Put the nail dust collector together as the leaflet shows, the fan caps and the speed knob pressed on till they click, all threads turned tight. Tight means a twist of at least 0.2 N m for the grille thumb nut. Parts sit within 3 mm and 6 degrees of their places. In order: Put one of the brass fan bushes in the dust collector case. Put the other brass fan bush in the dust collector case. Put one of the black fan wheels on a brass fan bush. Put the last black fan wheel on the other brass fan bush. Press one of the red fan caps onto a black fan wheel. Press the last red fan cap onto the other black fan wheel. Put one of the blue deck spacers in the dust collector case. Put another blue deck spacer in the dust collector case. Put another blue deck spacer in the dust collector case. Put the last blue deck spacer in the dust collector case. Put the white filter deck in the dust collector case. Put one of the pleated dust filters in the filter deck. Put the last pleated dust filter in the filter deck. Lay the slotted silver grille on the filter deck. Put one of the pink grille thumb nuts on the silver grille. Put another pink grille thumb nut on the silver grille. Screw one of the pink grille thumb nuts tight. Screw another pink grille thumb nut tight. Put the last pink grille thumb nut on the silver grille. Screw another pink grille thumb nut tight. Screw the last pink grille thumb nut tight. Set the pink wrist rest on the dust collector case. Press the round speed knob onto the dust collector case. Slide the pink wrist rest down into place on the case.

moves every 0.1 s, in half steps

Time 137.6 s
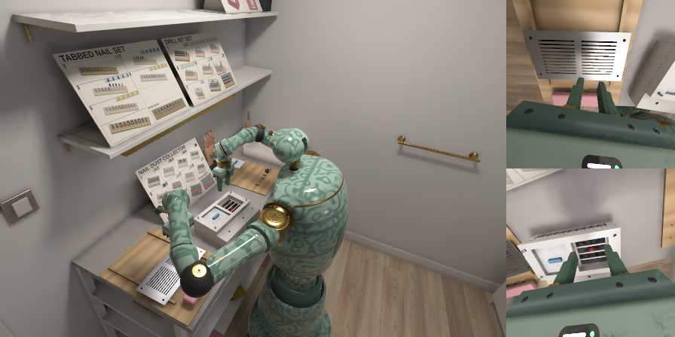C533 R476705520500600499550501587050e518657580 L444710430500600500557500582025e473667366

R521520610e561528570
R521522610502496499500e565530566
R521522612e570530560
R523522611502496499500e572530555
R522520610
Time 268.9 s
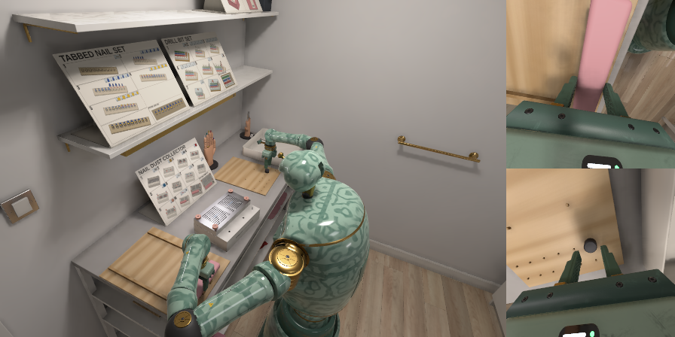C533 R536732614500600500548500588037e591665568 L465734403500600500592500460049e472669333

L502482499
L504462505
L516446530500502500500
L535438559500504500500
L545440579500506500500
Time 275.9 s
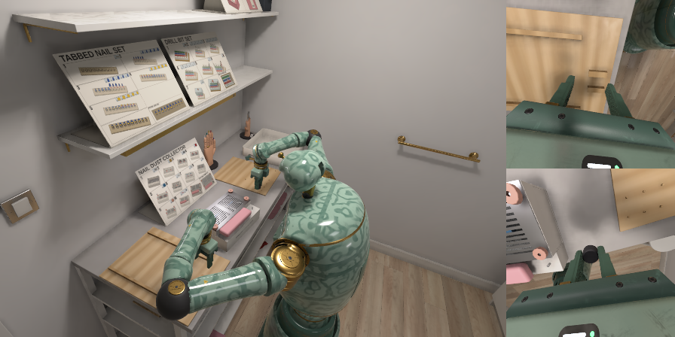C533 R519715534500600501547499588027e583652566 L466720419500600501585500447058e464661347

R477482389
R478486392 L502498499
R482498406
R486508428
R492514458
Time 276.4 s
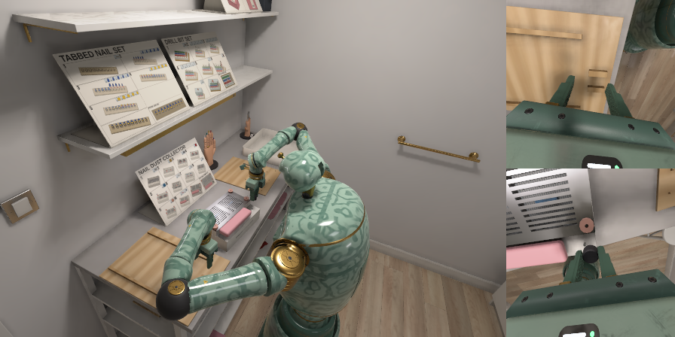C533 R513713509500600501547499588027e563642559 L466720419500600500585500447058e464660347

R498514484
hold
hold
R500500500
hold
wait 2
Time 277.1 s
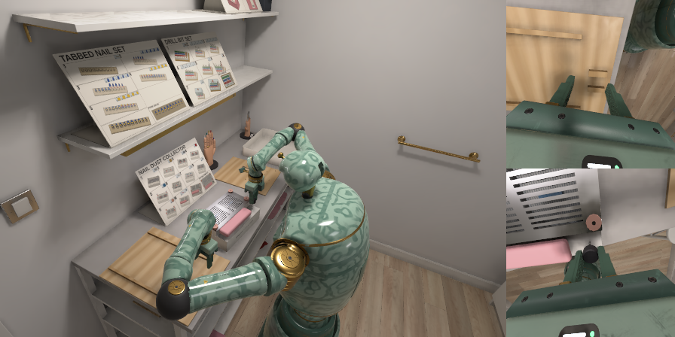C533 R513715507500600500547500588027e561643559 L466720419500600500585500447058e464661347

R501510497
R501524497
R499532498
R499532498
R501524497
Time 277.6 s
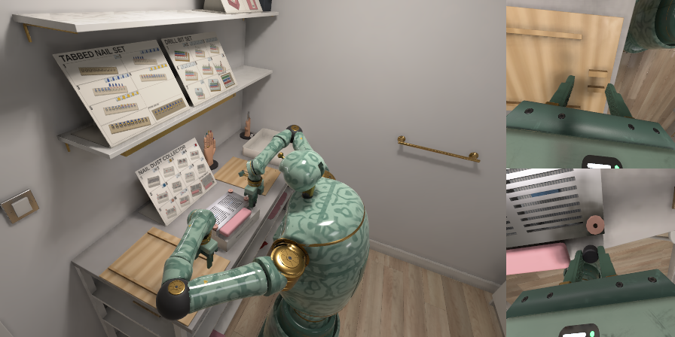C533 R513721507500600500547500588027e559646559 L466720419500600500585500447058e464661347

R501518497
R502516499
R500516500
R501520502
R503528501
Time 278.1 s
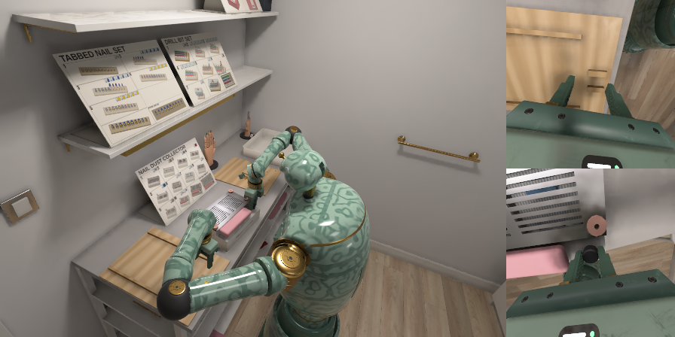C533 R513724507499600501547500588027e558647559 L466720419500600501585501447058e464660347

R503534501
R501534502
R498524501
hold
R498520501
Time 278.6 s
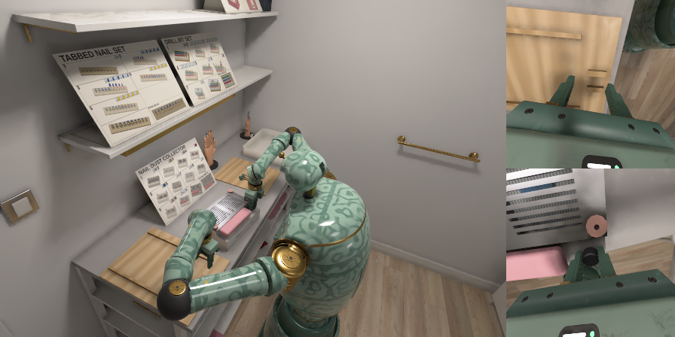C533 R513726507500600501547500588026e557649559 L467720419500600501585501447058e464661347

R498514501
R498510501
R498506501
hold
R498504501
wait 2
R500500500
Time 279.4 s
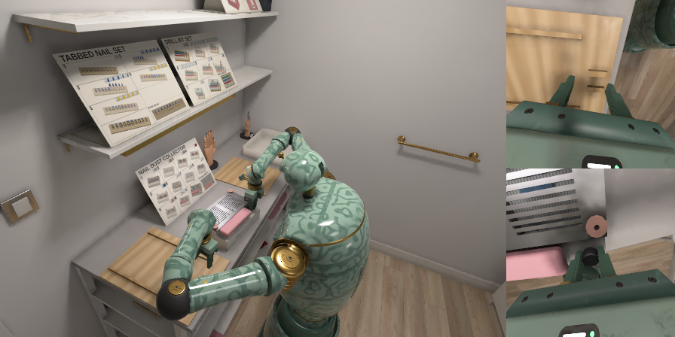C533 R513725507500600500547500588026e557649560 L466720419500600500585501447058e464661347

hold
hold
hold
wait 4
R502498499500500500511
hold
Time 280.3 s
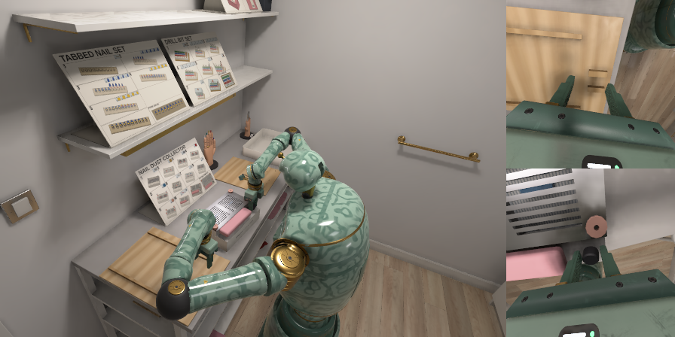C533 R513725507500600500547500588037e557648560 L466720419500600500585500447058e464660347

hold
hold
R500500500
R500504500
R500504500500500500463
R500502500
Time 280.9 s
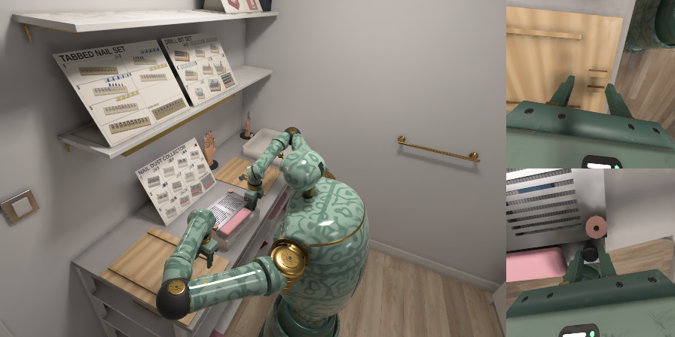C533 R513726507500600500547500588027e557649560 L466720419500600500585500447058e464660347

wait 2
R500502500
R500506500
R500512500
R500518500
R500522500
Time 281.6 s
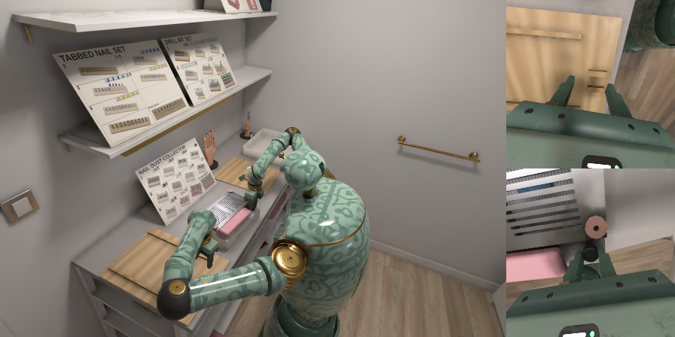C533 R513726507500600501547500588027e557649560 L466720419500600500585501447058e464660347

hold
hold
R500516500
R500510500
R500504500
R500500500
